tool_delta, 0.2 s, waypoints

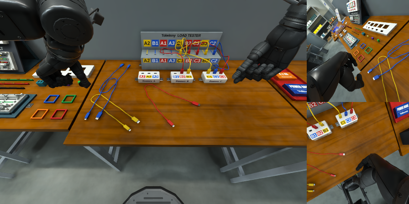R 251 211 274, -64 71 -30, 64 71 30, 10, tips 15 29 124, 16 65 125, 6 43 74, -10 40 66, -22 39 59. L -243 244 271, -1 100 0, 97 1 -24, 15, tips 17 -26 107, 17 -69 107, 6 -44 74, -10 -40 66, -21 -39 59. Base. Head 0 36. Camera 423, 0 76 64, 100 0 0

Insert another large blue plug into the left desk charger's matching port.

R499499500t500500500i500500500m500500500r500500500l500500500 L500501516500500500499t500500500i500501500m500500500r500499500l500500500 B500500500 E499500
